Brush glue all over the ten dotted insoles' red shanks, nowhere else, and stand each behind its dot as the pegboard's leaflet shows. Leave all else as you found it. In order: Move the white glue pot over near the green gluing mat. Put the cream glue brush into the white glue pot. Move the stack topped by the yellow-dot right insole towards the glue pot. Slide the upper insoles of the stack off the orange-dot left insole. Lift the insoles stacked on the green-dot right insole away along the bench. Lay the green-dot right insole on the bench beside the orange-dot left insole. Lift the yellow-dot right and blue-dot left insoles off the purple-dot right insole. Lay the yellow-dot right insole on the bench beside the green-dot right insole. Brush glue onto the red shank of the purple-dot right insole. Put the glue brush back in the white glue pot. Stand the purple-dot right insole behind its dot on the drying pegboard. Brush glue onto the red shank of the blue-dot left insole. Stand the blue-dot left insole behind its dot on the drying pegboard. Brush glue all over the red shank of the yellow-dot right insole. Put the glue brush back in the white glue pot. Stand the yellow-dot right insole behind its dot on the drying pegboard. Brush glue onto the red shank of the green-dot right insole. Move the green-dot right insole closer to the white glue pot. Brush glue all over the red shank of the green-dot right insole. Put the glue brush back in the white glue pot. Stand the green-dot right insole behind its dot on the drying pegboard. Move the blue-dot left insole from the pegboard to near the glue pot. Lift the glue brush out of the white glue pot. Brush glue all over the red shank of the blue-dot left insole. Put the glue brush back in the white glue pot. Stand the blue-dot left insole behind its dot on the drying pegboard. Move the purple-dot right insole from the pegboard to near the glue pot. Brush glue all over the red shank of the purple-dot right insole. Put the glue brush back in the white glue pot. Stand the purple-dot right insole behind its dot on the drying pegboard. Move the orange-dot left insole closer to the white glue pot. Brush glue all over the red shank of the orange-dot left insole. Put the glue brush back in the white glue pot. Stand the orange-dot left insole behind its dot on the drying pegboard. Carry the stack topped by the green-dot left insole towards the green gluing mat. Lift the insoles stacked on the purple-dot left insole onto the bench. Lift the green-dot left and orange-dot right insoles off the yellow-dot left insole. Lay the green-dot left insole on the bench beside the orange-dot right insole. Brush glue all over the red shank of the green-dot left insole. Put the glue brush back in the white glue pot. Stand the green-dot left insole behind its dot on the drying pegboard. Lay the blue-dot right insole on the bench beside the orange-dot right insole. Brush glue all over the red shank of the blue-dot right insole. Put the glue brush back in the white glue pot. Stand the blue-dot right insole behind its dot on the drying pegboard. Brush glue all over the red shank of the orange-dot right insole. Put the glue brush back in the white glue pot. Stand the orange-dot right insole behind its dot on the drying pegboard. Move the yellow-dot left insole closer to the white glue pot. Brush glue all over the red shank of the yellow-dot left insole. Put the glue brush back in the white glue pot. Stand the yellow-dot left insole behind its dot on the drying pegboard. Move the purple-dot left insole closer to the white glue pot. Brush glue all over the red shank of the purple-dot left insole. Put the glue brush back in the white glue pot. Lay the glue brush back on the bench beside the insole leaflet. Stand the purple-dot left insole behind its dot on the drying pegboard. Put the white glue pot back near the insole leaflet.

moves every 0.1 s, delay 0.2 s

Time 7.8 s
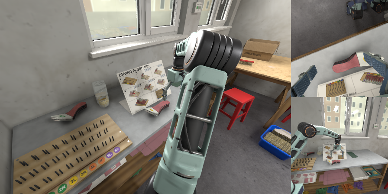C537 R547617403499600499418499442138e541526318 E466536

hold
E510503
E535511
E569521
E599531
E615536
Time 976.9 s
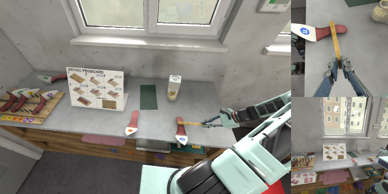C549 R602683346446582520507481598013e611551295 E506549

R476502502
R482502500500500499500
R498502500
R515501499500500500500
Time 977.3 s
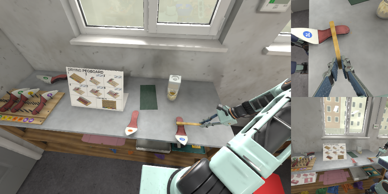C549 R598683347445583510506493600013e607551302 E506549

R526500498
R531500497500500499500
R529500498
R506498500
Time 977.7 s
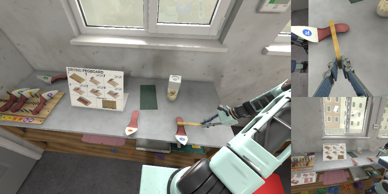C549 R603684346446583510506492600013e608553302 E506549

R479497501
R466498503
R468500503
R481502502500500500500
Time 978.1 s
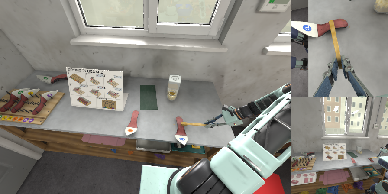C549 R605683346446584510506492600013e608553301 E506549

R497502501
R514501499500500500500
R527501497
R533500497
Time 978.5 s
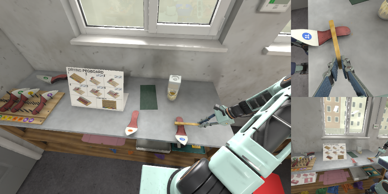C549 R597683347447584510506492600013e606550302 E506549

R529500497500500499500
R505498499
R478497502
R465498504
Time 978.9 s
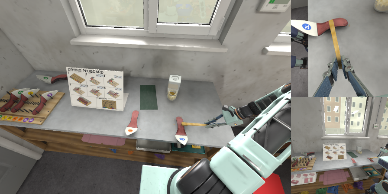C549 R610684346447584510506492600013e609554301 E506549

R468500503
R482502501
R498502500500500500500
R514501499
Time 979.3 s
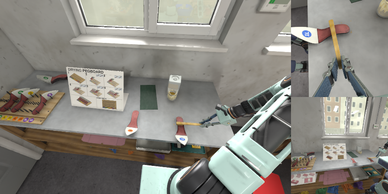C549 R598683347448585510506492600013e605549302 E506549

R526500498
R533500497
R529500497500500499500
R504499499
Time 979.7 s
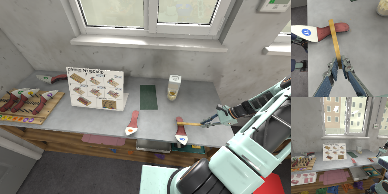C549 R601684346448585510506492600013e606551302 E506549

R479497502
R467498504
R468500503
R481502501500500500500
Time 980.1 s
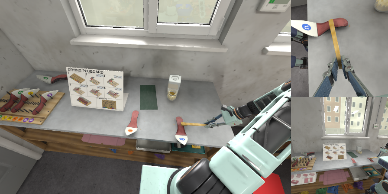C549 R605683346449585510506492599013e606551302 E506549

R498502500
R514501499500500500500
R527500498e509508495
R532500497500500499500e511510494
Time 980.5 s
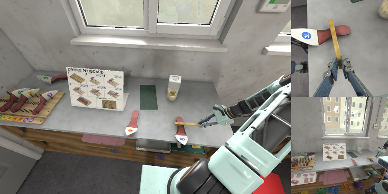C549 R597683347450586510506492599013e604548303 E506549

R528500497
R504498500
R479497502
R466498503
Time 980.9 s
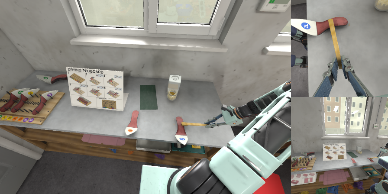C549 R609683346450586510506492600013e608552301 E506549

R468500503
R482502501
R498502500500500500500
R514502499
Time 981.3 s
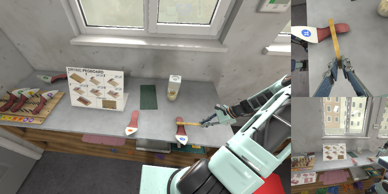C549 R600683346451587510506492599013e604548302 E506549

R527501498500500499500
R533500497
R529499497
R504498500
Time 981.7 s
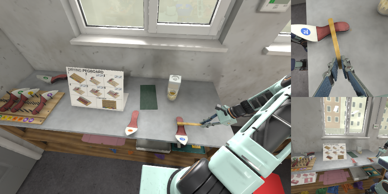C549 R603683346451587510506492600013e605549302 E506549

R479497502
R466498503
R468500503
R482502501
